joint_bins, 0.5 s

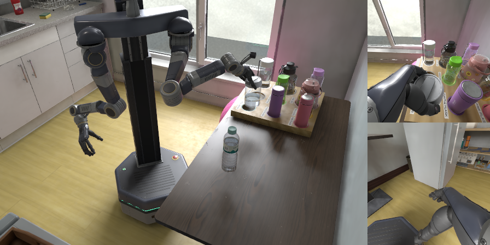R joints 85 -7 46 72 34 -110 -93, 62 -301 608, 27 54 -80, 89 -45 0, 96, tips 15 -12 123, 21 106 124, 4 106 125, -13 107 122, -28 104 102. L joints -22 65 84 118 -92 -61 79, 250 544 956, 25 54 -81, 91 -41 0, 77, tips 15 -4 125, 20 -96 126, 4 -97 125, -12 -92 121, -27 -94 108. Torso joints 534. Base. Camera 1432 -163 1692, -78 22 -59, 29 96 -3

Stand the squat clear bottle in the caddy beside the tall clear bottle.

128 128 128 129 129 127 129 255 128 128 128 128 128 128 128 128 128 128 128 128 128 128 128 214 136 124 107 150 144 95 166 128 128 128 129 128 128 128 128 128 128 128 128 128 128 128 127 128 128 128
